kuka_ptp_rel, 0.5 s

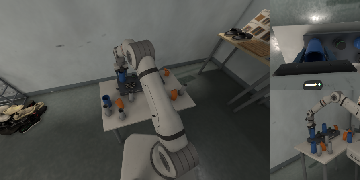R joints -28 52 72 0 56 6, 650 309 121, 0 0 -100, 37 -93 0, 65. Torso joints 448. Base. Camera -1 155 753, 62 4 -79, 6 -100 0

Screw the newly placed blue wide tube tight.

PTP_REL {A1 0.03, A2 0.04, A3 -0.03, A4 0.05, A5 0.00, A6 0.16}
GRIP(51.2)
